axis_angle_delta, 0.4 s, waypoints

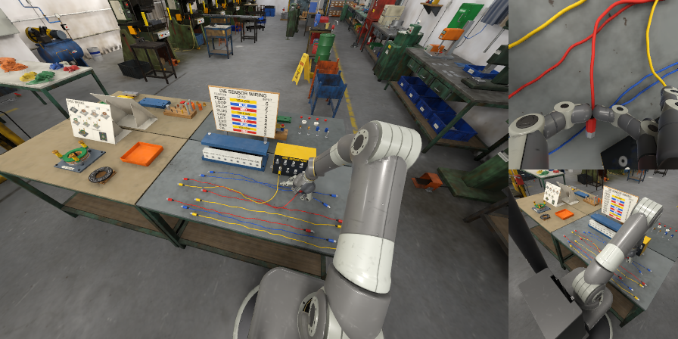R 627 95 55, 11 14 -98, 53 83 17, 0, tips 0 -14 158, 30 108 171, 0 9 159, -30 95 176. Base. Camera 16 179 889, 64 19 -74, 29 -96 0

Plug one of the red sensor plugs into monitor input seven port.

position: 3.1 3.9 0.7; rotation: 0.37 -0.19 0.91 17.3; gripper: 0.0; thumb: 0.0 0.8 -0.5; index: 0.0 0.1 0.0; middle: 0.0 -1.4 -0.8; ring: 0.0 -0.1 0.0
base: 0.0 0.0 0.0
